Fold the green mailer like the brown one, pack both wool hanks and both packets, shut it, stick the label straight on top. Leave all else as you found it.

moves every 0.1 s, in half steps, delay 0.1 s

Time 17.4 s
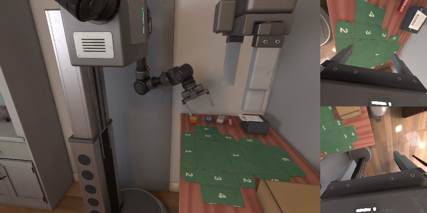C522 R524518313500600500486500401110e477435277 L549586451547587489587452490110e470566504

E569513
E603520
E630525
E644528
E645528
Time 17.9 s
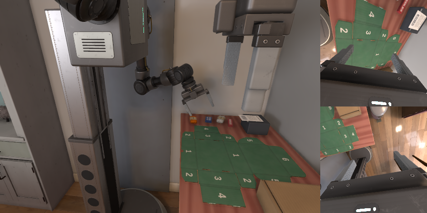C522 R524518313500600500486500401110e477435277 L549586451547587489587452490110e470566504

E631525
E605520
E568513
hold
hold
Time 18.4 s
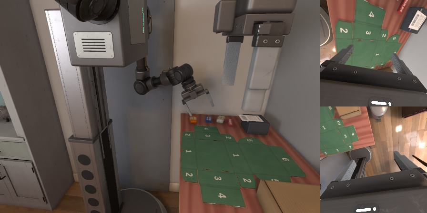C522 R524518313500600500486500401110e477435277 L549586451547587489587452490110e470566504

hold
hold
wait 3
R502500502
R506502503500496498500
R513506508499492496500
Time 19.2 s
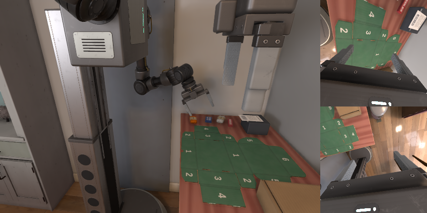C522 R525518313501600500488500401110e477435277 L549586451547587489587452490110e470566504

R522510515501486494500
R534514524501482492500
R545518530502476488500
R552522539502472486500e537518505
R557526549504468481500
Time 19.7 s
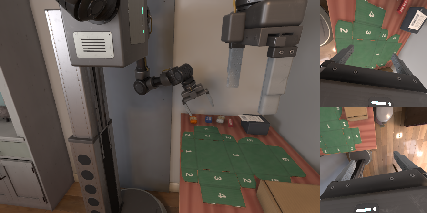C522 R532522319508600501503501400110e483436278 L549586451547587489587452490110e470566504

R565530560505464479500
R568534571505462477500e554530513
R572536585507460475500e561538516
R572538599510458472500e561548516
R572538611512456468500e561552518
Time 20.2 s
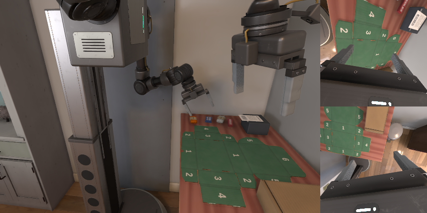C522 R550531339526596513537503407110e497444282 L549586451547587489587452490110e470566504

R569536624515458466500e564564522
R565534634517460463500e564576524
R562530643521464463500e562586528
R555526648523468461500e556596529
R549520649525474460500e555604533
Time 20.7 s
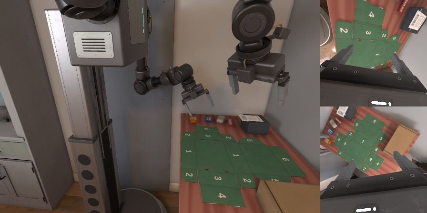C522 R563538368543584534562500421110e512461289 L549586451547587489587452490110e470566504

R540514646525480460500e545616536
R535506639525488462500e538626541
R529502625525498464500e527630539
R527500611526506468500e516634544
R525498592524516472500e504636544
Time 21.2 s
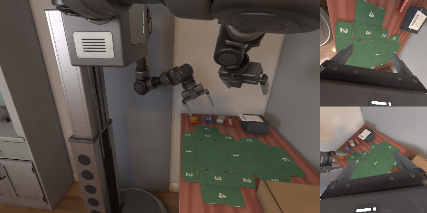C522 R572540399561560552567496426110e521489299 L549586451547587489587452490110e470567504

R522502570523522479500e488640548
R517508548520530485500e478638549
R512518529515534492500e467638551
R506528511510538499500e457632554
R499542496507540507500e447624556
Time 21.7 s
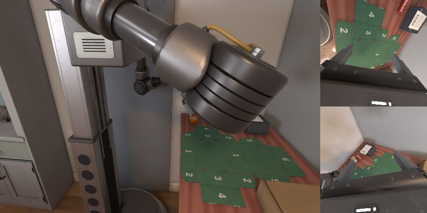C522 R576543410577547543548501412110e517519311 L549586451547587489587452490110e469567504

R492554483504542516500e441616555
R482564472503540522500e435606553
R473572467500538526500e432594552
R463578465498536531500
R453578464497532535500
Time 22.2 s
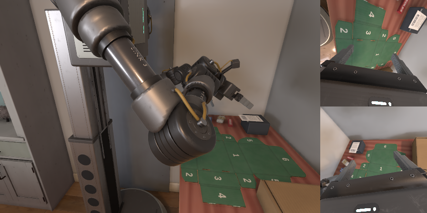C522 R571558404577561519518508402110e501544323 L549586451547587489587452490110e469567504

R449576465497530535500e437558541
R441576470497526537500e439552541
R442568474499522534500e450536531
R440564478498518533500e448536531
R445554483500514528500e453528527
